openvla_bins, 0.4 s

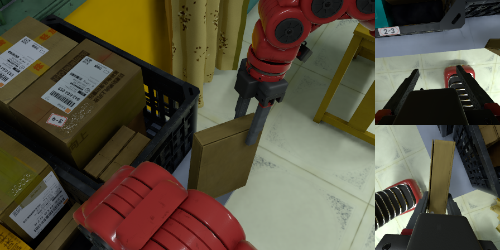R 105 10 713, -14 71 69, -46 -67 59, 34. L -69 218 595, 0 56 83, 55 -69 46, 80. Camera 889, 0 -56 -83

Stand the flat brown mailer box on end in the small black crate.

117 90 92 172 69 109 77 128 128 128 128 128 128 255
